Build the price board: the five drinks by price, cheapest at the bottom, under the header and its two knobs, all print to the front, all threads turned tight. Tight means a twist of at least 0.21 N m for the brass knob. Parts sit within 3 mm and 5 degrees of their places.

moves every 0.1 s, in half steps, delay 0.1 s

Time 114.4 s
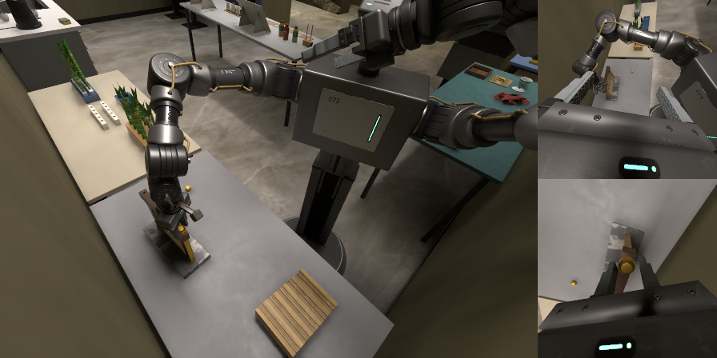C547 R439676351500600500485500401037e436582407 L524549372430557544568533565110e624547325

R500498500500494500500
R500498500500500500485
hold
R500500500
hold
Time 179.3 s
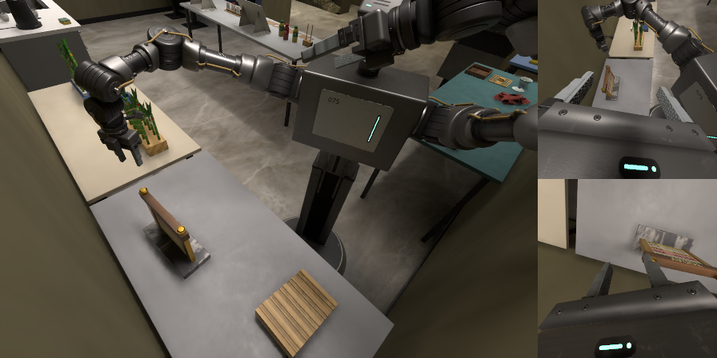C547 R389656404500600500596500473055e422580454 L524549372430557544568533565110e624547326

done
